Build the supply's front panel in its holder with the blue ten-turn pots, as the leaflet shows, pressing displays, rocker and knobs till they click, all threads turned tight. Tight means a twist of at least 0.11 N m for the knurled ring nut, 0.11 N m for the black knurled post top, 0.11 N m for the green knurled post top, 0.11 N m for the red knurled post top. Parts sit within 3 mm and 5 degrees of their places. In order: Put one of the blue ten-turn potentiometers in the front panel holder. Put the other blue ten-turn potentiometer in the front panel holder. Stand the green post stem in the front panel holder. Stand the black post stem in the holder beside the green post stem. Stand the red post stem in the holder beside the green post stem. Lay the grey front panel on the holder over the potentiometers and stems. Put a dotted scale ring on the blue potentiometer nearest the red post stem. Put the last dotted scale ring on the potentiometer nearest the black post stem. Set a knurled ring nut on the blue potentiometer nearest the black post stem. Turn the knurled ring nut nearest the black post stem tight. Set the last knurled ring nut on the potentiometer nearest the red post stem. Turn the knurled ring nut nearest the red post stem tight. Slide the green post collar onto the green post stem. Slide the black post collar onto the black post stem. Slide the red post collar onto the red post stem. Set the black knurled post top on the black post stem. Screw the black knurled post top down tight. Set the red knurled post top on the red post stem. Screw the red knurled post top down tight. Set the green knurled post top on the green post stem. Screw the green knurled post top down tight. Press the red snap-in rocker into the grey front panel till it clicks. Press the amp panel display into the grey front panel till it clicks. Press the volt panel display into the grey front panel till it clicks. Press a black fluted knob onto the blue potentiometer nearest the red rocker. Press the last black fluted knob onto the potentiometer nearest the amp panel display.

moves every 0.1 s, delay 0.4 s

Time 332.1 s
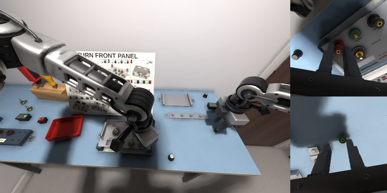C545 R579610314500600500498500400031e626540261 L497603292500600500423500564019e433518305 E500546

L500500500500440500500
L500500499500440500500
L500500500500440499500
L500500500500440499500e498502500
L500500500500440500500
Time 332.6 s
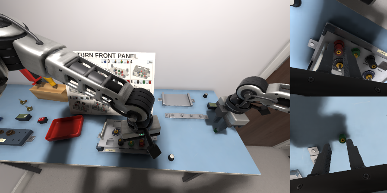C545 R579610314500600501498501400031e626540261 L497604292500600501409500459019e432519306 E500546

L500500500500440500500
L500500500500440499500
L499500500500440499500e497502500
L500500500500440500500
L500500500500441500500
